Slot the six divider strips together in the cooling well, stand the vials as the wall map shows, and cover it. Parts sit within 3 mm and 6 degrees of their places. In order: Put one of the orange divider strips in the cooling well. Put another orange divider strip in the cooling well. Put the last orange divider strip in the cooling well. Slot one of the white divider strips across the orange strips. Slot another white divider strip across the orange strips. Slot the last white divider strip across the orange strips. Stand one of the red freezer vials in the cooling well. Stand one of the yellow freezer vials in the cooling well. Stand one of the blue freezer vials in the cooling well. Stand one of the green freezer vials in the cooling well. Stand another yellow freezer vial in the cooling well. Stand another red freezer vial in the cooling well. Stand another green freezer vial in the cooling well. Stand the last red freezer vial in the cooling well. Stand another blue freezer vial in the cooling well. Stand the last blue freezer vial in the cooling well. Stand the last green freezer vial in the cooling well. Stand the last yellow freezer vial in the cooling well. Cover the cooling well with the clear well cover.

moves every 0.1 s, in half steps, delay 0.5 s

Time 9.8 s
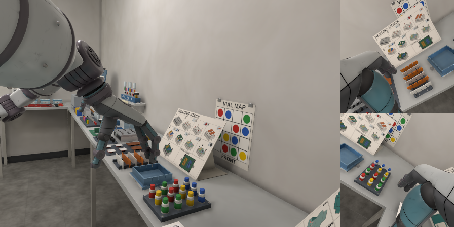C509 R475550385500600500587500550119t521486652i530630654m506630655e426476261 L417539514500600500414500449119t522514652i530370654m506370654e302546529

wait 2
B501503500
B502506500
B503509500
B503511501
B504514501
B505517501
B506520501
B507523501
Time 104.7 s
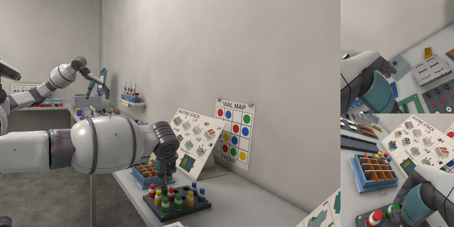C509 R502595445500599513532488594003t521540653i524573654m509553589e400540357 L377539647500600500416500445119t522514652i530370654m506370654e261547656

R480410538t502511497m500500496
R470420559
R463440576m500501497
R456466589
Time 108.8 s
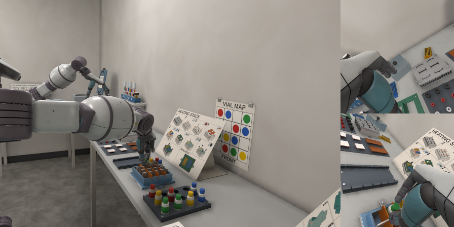C509 R479592492500599510531490595013t521534653i523581655m509553585e409523371 L377539647500600500416500445119t522514652i530370654m506370654e261547656

R526466408
R532484394
R531498390500500500500
R531508390500500500500
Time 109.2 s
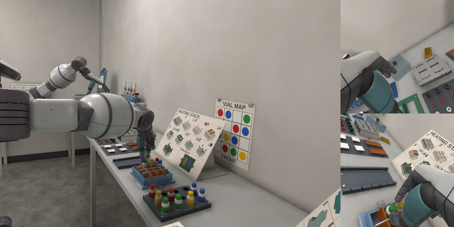C509 R480586490500599510531490594013t522535653i523582655m508554591e407524368 L377539647500600500416500445119t522514652i530370654m506370654e261547656

R531514392500500500500
R531518392500500500500
R530522394
R527522399500500500500
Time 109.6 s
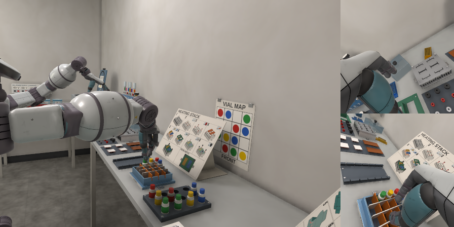C509 R485580471500599511531490594013t522535653i523582655m508554593e401534359 L377539647500600500416500445119t522514652i530370654m506370654e261547656

R526524408
R522522424
R518518442
R512510463
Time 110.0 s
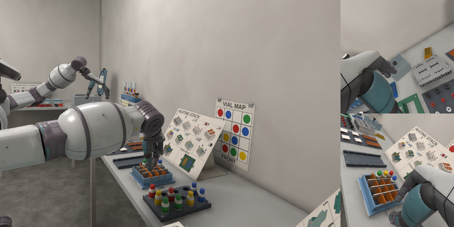C509 R490583452500599512531489594013t522535653i523582655m508554593e396543354 L377539647500600500416500445119t522514652i530370654m506370654e261547656

R507506477
R503502489
R501502496500500500500
hold
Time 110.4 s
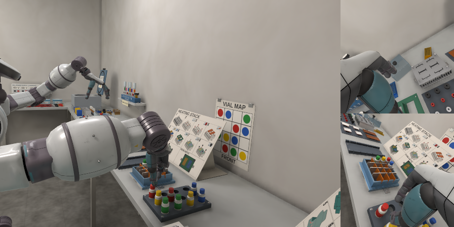C509 R496588432500599513531488594013t522535653i523582655m508554593e392552350 L377539647500600500416500445119t522514652i530370654m506370654e261547656

hold
R501516502
R503532503
R503536501
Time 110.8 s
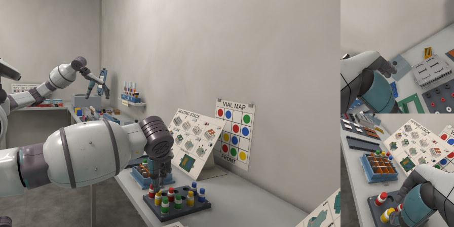C509 R497589428500599512531489594013t522535653i523582655m508554593e392553350 L377539647500600500416500445119t522514652i530370654m506370654e261547656

R502526499
R500514500
hold
hold
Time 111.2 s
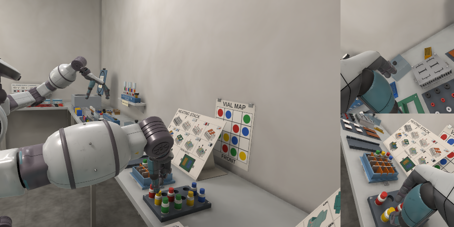C509 R497591428500599512531488594013t522535653i523582655m508554593e392554350 L377539647500600500416500445119t522514652i530370654m506370654e261546656

Rt500502500i500497500
Rt500505500i501494500
hold
Rt500505500i501494500
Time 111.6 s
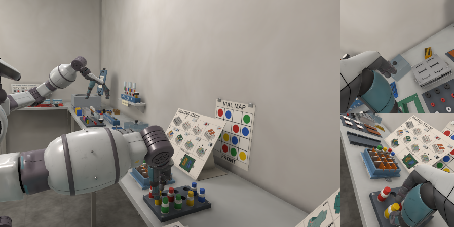C509 R497596428500599512531488594013t522535653i523582655m508554593e392554350 L377539647500600500416500445119t522514652i530370654m506370654e261546656

Rt500504500i500494500
Rt499500500i500499500
Rt500504498i500495498m500500499
Rt501509497i501491497m500500496
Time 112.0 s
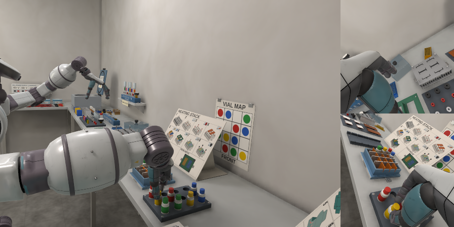C509 R497596428500599512531488594007t522538653i524577655m508554593e392554350 L377539647500600500416500445119t522514652i530370654m506370654e261546656

R500498500t502512496i502489496
R500486500m500500496
R498470501m500500496
R498448507t501511497i501489497m500500496
